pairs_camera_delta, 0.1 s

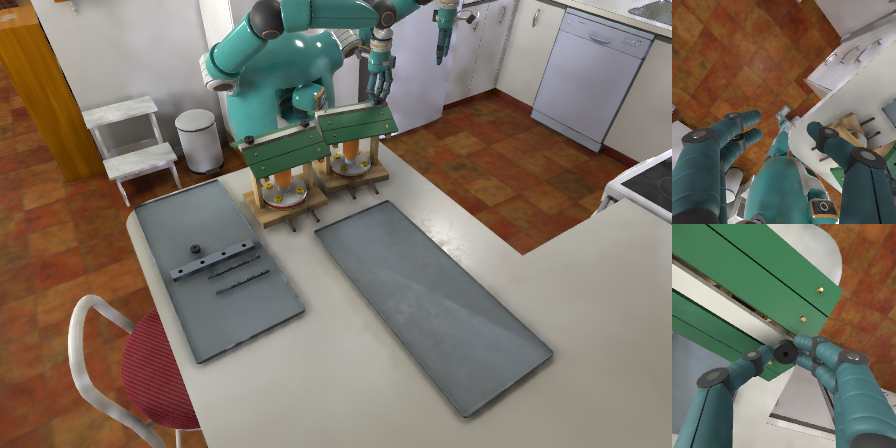R 125 -380 1284, 0 73 69, 55 -57 61, 22, tips 0 -20 145, 12 19 146, -12 20 147. L 336 -541 1372, 1 72 69, -29 66 -69, 50, tips 0 34 146, 12 -33 146, -12 -33 146. Base. Camera 874, 0 -72 -69

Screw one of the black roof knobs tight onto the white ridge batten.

R: position x=+1 y=+1 z=-1 rotation rx=-0.1 ry=-20.2 rz=-18.6 grip=+10 thumb thumb_x=+0 thumb_y=-7 thumb_z=+0 index index_x=+0 index_y=+8 index_z=+0 middle middle_x=+0 middle_y=+6 middle_z=+0 | L: position x=+0 y=+0 z=+0 grip=+1 thumb thumb_x=+0 thumb_y=+0 thumb_z=+0 index index_x=+0 index_y=+0 index_z=+0 middle middle_x=+0 middle_y=+0 middle_z=+0 | base forward=+0 left=+0 turn_left=+0.0
